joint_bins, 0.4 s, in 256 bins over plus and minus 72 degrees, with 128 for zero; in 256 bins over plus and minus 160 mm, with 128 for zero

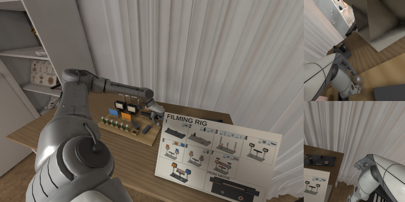R joints 69 57 -33 93 -100 83 -141, 649 -147 321, -10 28 -95, 98 21 -4, 104, tips 9 -10 133, 25 112 135, 7 113 135, -11 113 131. L joints 46 91 -64 106 117 -39 -47, 553 458 30, 0 0 -100, -55 83 0, 19, tips 15 -26 134, 16 -75 136, 7 -47 80, -11 -43 71. Torso joints 668. Base. Head 46 33. Camera 122 71 587, 58 61 -55, 72 -69 0

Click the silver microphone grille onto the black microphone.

128 128 128 128 128 128 128 255 128 128 128 128 128 128 128 128 128 128 128 128 128 128 128 127 129 127 127 33 129 125 128 128 132 127 128 128 128 128 128 128 128 128 128 128 128 128
